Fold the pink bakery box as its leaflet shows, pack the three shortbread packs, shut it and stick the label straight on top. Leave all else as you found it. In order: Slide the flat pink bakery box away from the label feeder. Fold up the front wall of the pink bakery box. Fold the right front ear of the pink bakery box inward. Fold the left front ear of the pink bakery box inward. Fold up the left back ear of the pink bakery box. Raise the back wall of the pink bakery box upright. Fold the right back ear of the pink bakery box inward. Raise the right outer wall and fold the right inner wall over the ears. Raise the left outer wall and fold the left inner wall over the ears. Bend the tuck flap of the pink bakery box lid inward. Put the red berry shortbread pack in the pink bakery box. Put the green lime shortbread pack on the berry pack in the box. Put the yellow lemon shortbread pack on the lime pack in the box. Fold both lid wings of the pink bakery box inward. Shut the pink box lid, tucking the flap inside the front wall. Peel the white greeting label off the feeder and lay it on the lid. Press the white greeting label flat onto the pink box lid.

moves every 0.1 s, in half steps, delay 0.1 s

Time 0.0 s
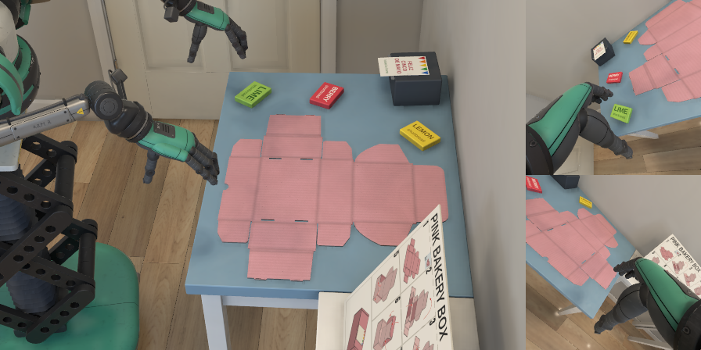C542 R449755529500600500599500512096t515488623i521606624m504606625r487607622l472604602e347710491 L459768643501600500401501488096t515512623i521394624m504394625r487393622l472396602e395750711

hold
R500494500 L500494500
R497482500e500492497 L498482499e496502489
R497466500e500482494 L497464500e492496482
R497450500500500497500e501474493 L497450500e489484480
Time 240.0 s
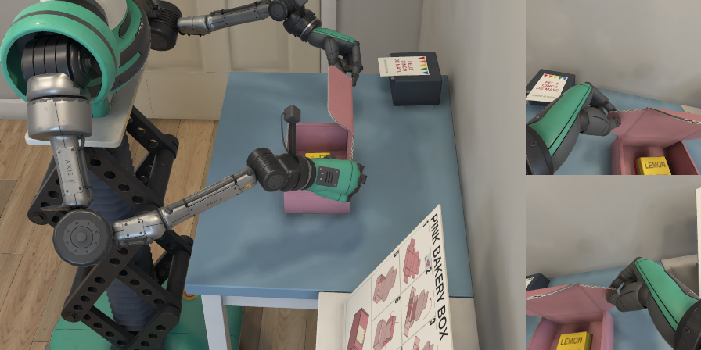C542 R528768544530561573593500462000t516542624i519554625m507543571r490540564l479539557e411751487 L533768614518561423403500477000t515459624i516447625m507457570r490460562l479460556e422768672

R462502523500564497500t501517493i500480491m500500497r500500497 L455502485502430501500e416532401
R457500532500572497500t502516494m500500497r500500497l500500498 L450504478502424501500i504519492m500500497r500499497l500499498e423520405
R459502541500570500500i503480491m500500497r500500497l500500498 L451502465500430500500e444510415
R466500552503562500500 L457500452500438500500t505484493m500500497l500499498e467504424
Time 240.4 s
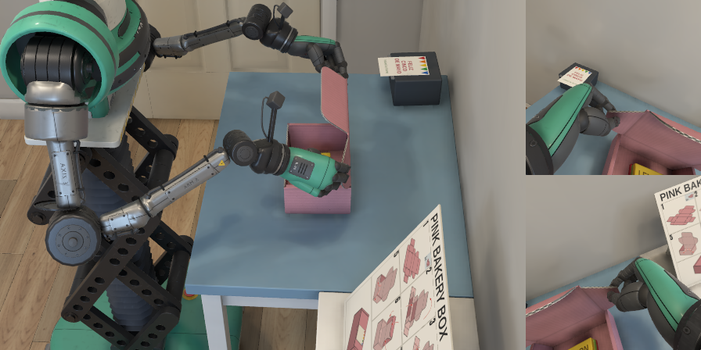C542 R521769546558561554568499427000t514545623i518556626m507544568r491540560l479539554e400768512 L525768613551562440424499435000t514457623i516445626m507457566r491460558l479460553e408772655

R476498561503544500500t505513495m500500497r500501498l500501498e497530608 L467500443500456500500t504485494r499499498e493502444
R486498562501528498500e516514558 L479500442500474500500e513500464
R496498541t501515493i498478490m500501498r499501498e519506521 L488500458500488500500t502483493i504520491m500499498r499499499l500499499e516502482
R500498521e510502506
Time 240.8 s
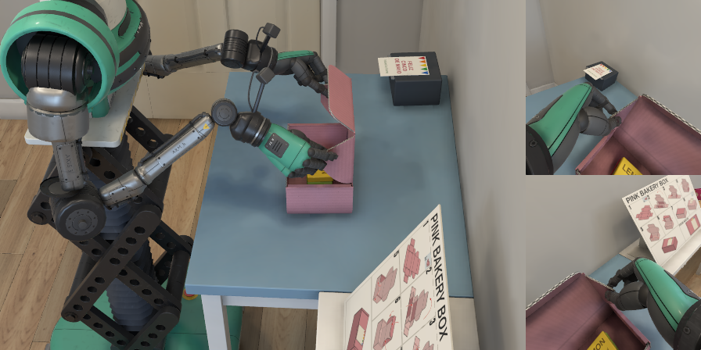C542 R517769555571561535544500410000t519541624i522556626m507544564r491541558l479540552e400772527 L520768604566561456445500417000t517458624i516445626m507456564r490459556l478459552e408773646

R501500511500498500500t499519492m500501499r499501499l500501499 L499500489t500482493m500499499r500498499
hold
R499500507
Rt501519492r500502499l500501500
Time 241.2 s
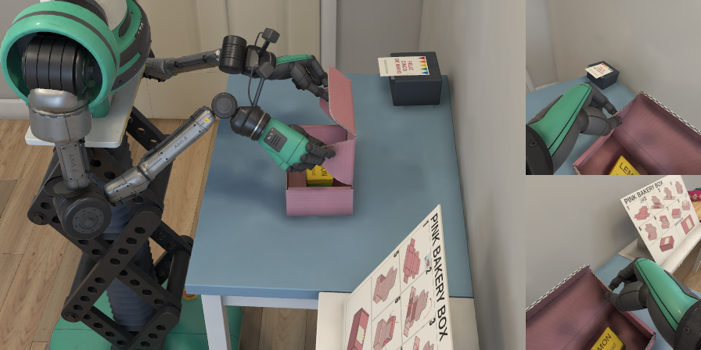C542 R517768556572561534543499410000t517540624i518556626m507545563r490541557l478541551e400772527 L520768603566561457446500416000t517458624i516445626m507455563r490457556l478458551e408773646

R500500506502496501500t501510497i501489496r500501500 Lt500491497i502511496
R503500505502492501500t501500500i501500500r500499500l500499500 L502502494t500501500i500501500e510500513
R506500502502490501500t500499500i500501500l500499500 L502502494497506500500i500499500e516500524
R506502500502490501500t500499500i500501500r500499500 L504502495t500502500i500499500e519500527
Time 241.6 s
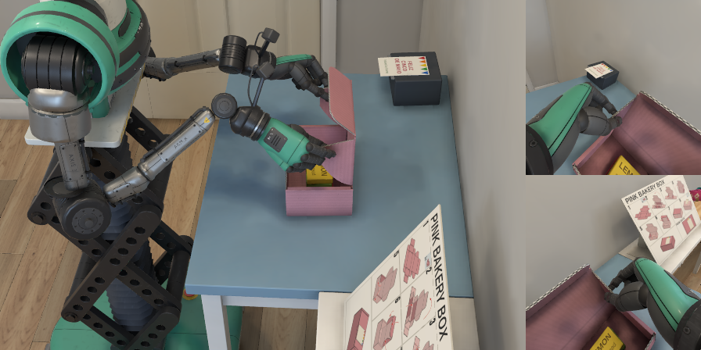C542 R517768556571561536546500411000t518539625i518558626m507545563r490541557l478541551e401772526 L520768603566561456445499416000t517460625i516443626m507455563r490457556l478458551e410773648

R507502498499490502500t499498499i499501499 L505502497500506500500t500502500i500499500e516500524
R507502495499490502500t499497499i500502499 L507502498500504500500t500503500i500498500e517498523
R501496493t499490499i499507499m500499504r500500502l500500502 L500496500t499509500i499493499m500502503r500502504l500501503e517498526
R488488490t498486500i498514499m500500506r500499506l501499503 L489488504500498500500t498514500i499486498m500503505e518498528
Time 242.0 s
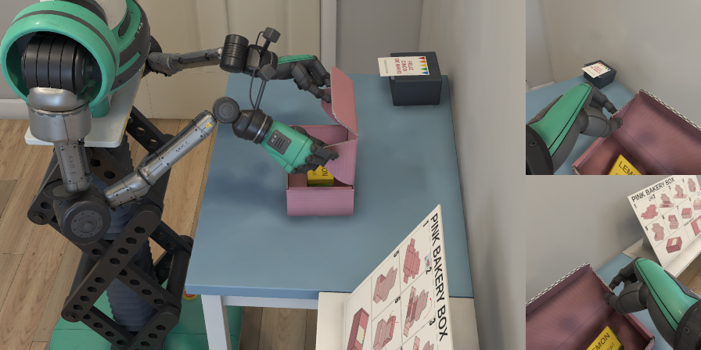C542 R518768555568561540551500414004t517535624i517562625m507544564r490541557l478541552e401771522 L521768603565561454443499418002t517464624i515438626m507456564r490457556l478458551e413773653

R477476480499500502500t498483501i497520499m500500506r500500505l501498504 L478478516t498518500i499481497m500501507r500502507l501502506e519496543
R469468465497500503500t499484501i498521498m500500506r500500503l501499505 L473468537503500503500t499517500i501479497l500501503e508492552
R480474441493486508500i499513499m500499505r500500502 L488472563506516508500i501484498m499499506l500500503e504486575
R507488416487460515500t500495500i500501501r500500502l500501503 L515486587514540515500i501496501r500500502l500500502e514470610
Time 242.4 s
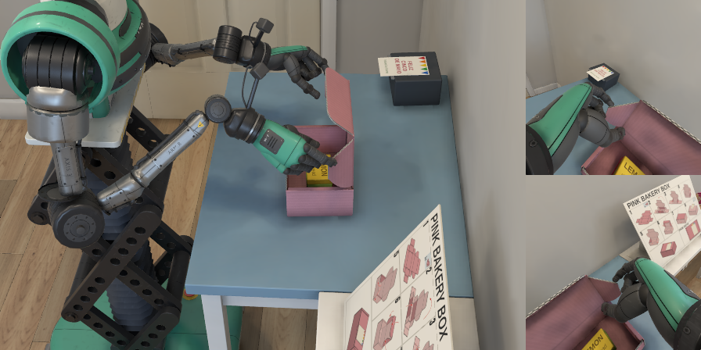C542 R513763549565564541553500415034t515516625i514586624m507544572r490540562l478539557e398769516 L516763610562563454441499419033t515483625i515414623m507457571r490460563l478460557e415771664

R532496401480440520500i501494502r500500502l500500502 L542496595521562518500i500505502r500500502e526460620
R545496404478428523500i501494501r500500502e546416360 L555496590524572518500t500501500i500508502r500500502e534458593
R547496421476424522500m500500501r500500502e558412387 L553496570524576518500r500500502l501500501e549456574
R543494450476426519500r500500502e568422418 L544494541525574514500
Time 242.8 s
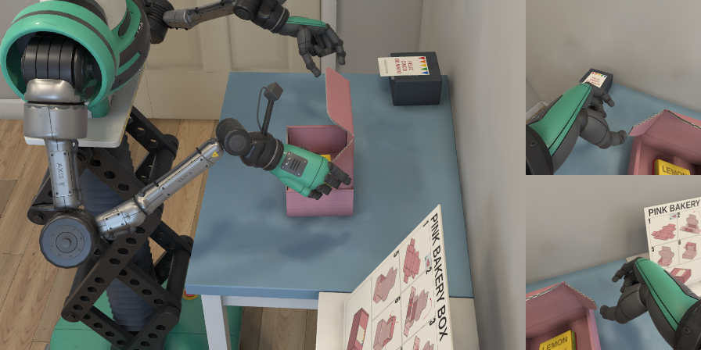C542 R519764532533578553586499449032t515514625i515580625m507543574r490540565l478539559e406755490 L524763626529578444411500454032t515486625i515420625m506457574r490460565l478460558e422763683

R537496479475428513500 L538496511525574511500
R532500509474426512500 L530500486525574508500l500501501
R528504529472424511500 L526504467526576507500
R524506542472422511500 L519506453527578505500
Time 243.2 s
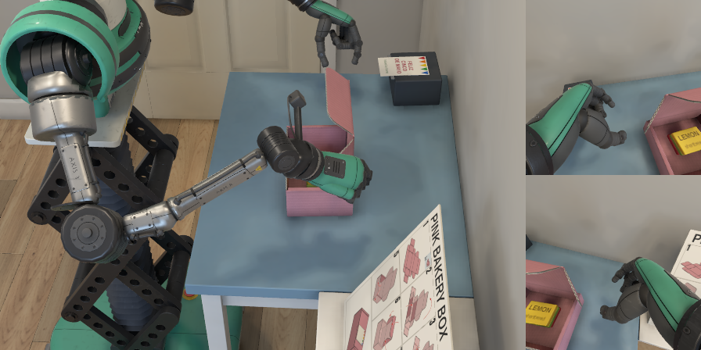C542 R525764532499589546600502497032t515515625i515580625m507543574r490540566l478539559e423744484 L529764626497588453400498504032t515486625i516421625m506457574r490460566l479461560e439752691

R522506548472422508500 L516506445529580506500
R521504550472424508500 L511506444527578505500
R519504548474426506500 L512504447526574504500
R517502544475432508500 L512504452524568502500
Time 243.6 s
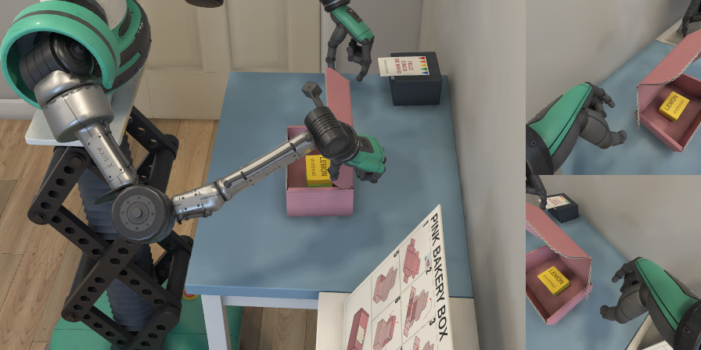C542 R528765541476595521587512547032t515515625i515580625m507543574r490540566l478539559e443740492 L532765616474594480416489554032t515486625i516421625m506457574r490460566l478461560e457745683

R517502538478440504500 L512500458523560501500
R515500532480450504500 L513500466520550501500
R513500522486464504500 L510500477514538502500
R506498511493480502500 L505498488507520501500
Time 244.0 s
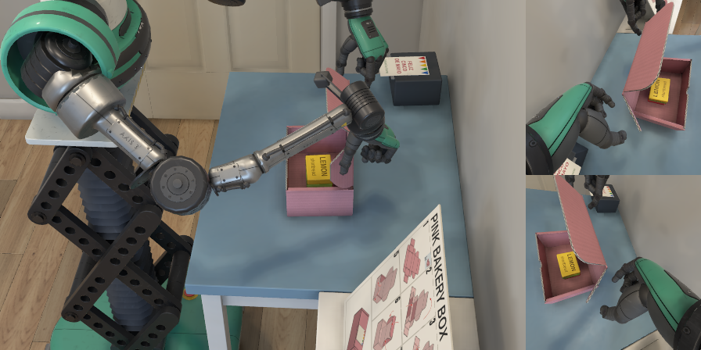C542 R531766546469595498565523573032t515515625i515580625m507543574r490540566l478539559e456734501 L534765610469595504441478578032t515486625i516421625m506457574r490460566l478461560e469738672

L501498496
hold
hold
R498502524497500500500 L490504478502498501500
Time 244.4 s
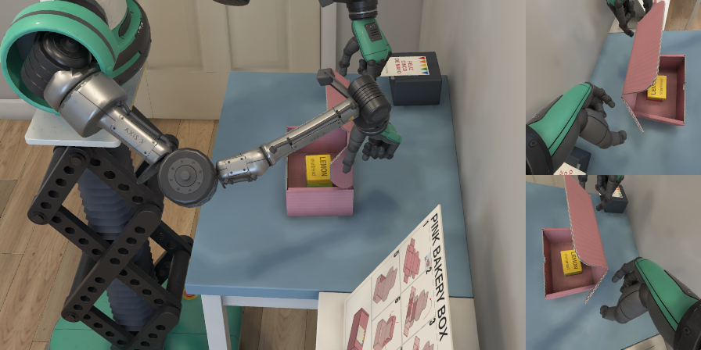C542 R531766547469595496562524575032t515515625i515580625m507543574r490540566l478539559e456733502 L534765610469595505443477579032t515486625i516421625m506457574r490460566l478461560e470738671

R495504549 L481506455505498504500
R490502563 L474506441
R486502556501502498500 L475502447500498497500
R478504550508504494500 L470504453492496493500
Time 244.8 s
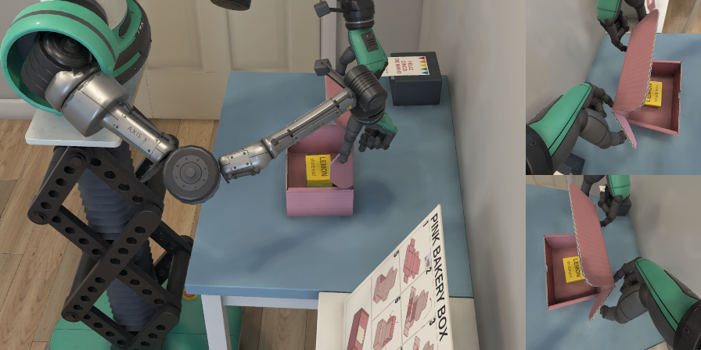C542 R529766557469595495562524574033t514514625i515580625m507543574r490540566l478539559e458735506 L530766600468595507443475578033t514487625i516421625m506457574r490460566l478461560e470739667

R469506542513504488500 L466504463486494488500
R459510526521504481500 L457510479479496485500t502497500
R450518512525502477500t502504500 L453516494474496478500
R443528501532502469500t503505500 L444528504467498471500t503494500
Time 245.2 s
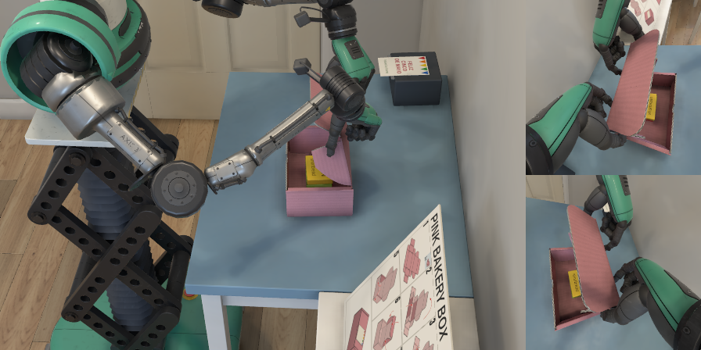C542 R522768563480598508566508575036t513511625i515580625m507543574r490540566l478539559e448743500 L523768595479598494439492578036t513489624i515421625m506457574r490460566l478461560e462747672

R439536500534500463500t504506500 L441536507462500467500t504494500
R440544499534496463500t502507500i500494500m500500499r500500499 L442544509462504467500t502493500i500506500r500500499l500500499
R450546499532492466500t501514498i501486498m500500497r500500497l501500498 L451546508466508468500t501487499i501514499m500500497r500500497l501500497
R473534498521492479500t501519497i502480496 L471534506479506479500t501482497i502520497
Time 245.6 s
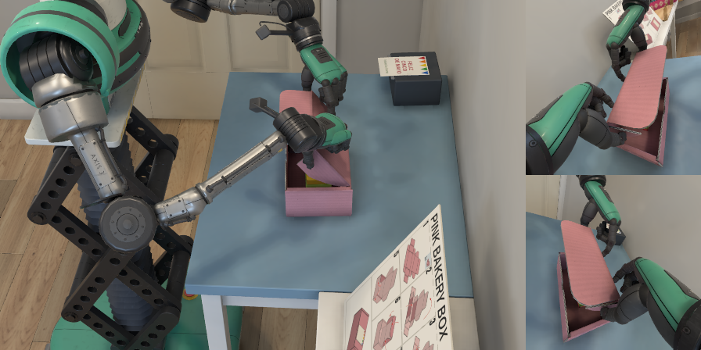C542 R512776563503595530562475574031t514514624i515577625m507543573r490540565l478539559e425751491 L513776595500595470442525578031t514486625i515423625m506457573r490460565l479461559e441755685

R491516498t501513498i502486498m500500497r500500497l501501497 Lt501487498i502513498m500500497r500500497l501499497
Rt499509499i501490499m500500497r500500497 Lt500491499i501510499m501500497r500500497l501499497
Rt498502500i501496500m500500497r500500497l501500498 Lt498497500i500505499m501500497
Rt497500500i500498500m500500497r500500497l500500498 Lt498499500i500503500m500500497r500500497l500500498
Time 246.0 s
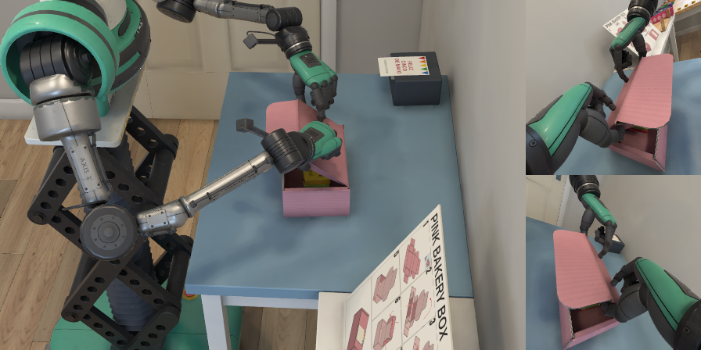C542 R511777563507594534560469574020t515522624i516570625m507543569r490540561l479540556e422752491 L512777595504594466444531577021t515479624i515429625m507457569r490460561l479460555e437756687

Rt497499500i500500501m500500497l500500498 Lt498500500i500501500m500500497r500499498l500499498
Rt498499500i500501500r500501499l500501499 Lt499500500i501500500m500499499l500499499
Rt499500500i500501500m500500501r500501501l500500501 Lt499500500m500499501r500499501l500500501
Ri500501500m500500502r500501502l500500502 Lt500499500i500499500m500500503r500500502l500501502
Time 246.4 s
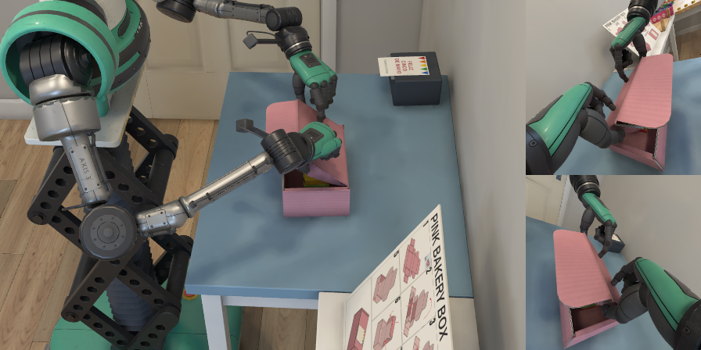C542 R511778563506594534560469574026t514517624i515572625m507543567r490541560l479540554e422752491 L512777595504594466444530577026t514483624i516428625m507456567r490459560l479459554e437756687

Rt501501500i500501500m500500503r500500502 Lt501499500m500500503r500500503l500501503
Rt501501500i500501500m500500503r500500502l500500502 Lt501499500i500499500m500500503
Rt501501500r500500502 Lr500500502l500500502
Rm500500502l501499502 Li500499500m500500502
